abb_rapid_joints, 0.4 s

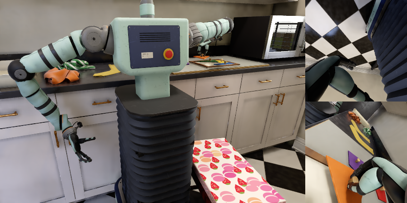R joints 63 96 -71 56 -65 106 47, 425 -566 992, 1 5 -100, 33 94 5, 7, tips 13 28 104, 17 48 105, 3 46 105. L joints 1 74 -74 100 -95 63 -128, -41 306 670, -58 -81 -3, 38 -31 87, 81, tips 13 10 103, 18 -89 104, 3 -89 105. Torso joints 231. Base. Camera -840 304 1201, 87 -32 -37, -35 -94 0
T_ROB_R: MoveAbsJ [63.3,96.3,-70.9,56.4,-64.8,105.5,46.7], vmax, fine, tool0;
T_ROB_R: g_MoveTo 7.3;
T_ROB_R: Set_thumb [12.6,27.6,104.2];
T_ROB_R: Set_index [17.3,48.4,105.0];
T_ROB_R: Set_middle [3.1,46.5,105.0];
T_ROB_L: MoveAbsJ [0.6,74.0,-74.4,100.2,-95.1,63.3,-128.3], vmax, fine, tool0;
T_ROB_L: g_MoveTo 80.6;
T_ROB_L: Set_thumb [12.7,10.3,103.3];
T_ROB_L: Set_index [17.8,-89.0,104.3];
T_ROB_L: Set_middle [3.4,-89.5,105.3];
Set_torso [230.8];
Set_base [0.0,0.0,0.0];

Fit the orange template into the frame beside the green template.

T_ROB_R: MoveAbsJ [59.6,96.1,-70.8,57.4,-60.1,99.1,49.3], vmax, fine, tool0;
T_ROB_R: g_MoveTo 0.0;
T_ROB_R: Set_thumb [13.7,34.2,102.5];
T_ROB_R: Set_index [17.0,43.9,103.5];
T_ROB_R: Set_middle [3.3,45.5,104.1];
Set_base [-0.1,0.0,0.0];
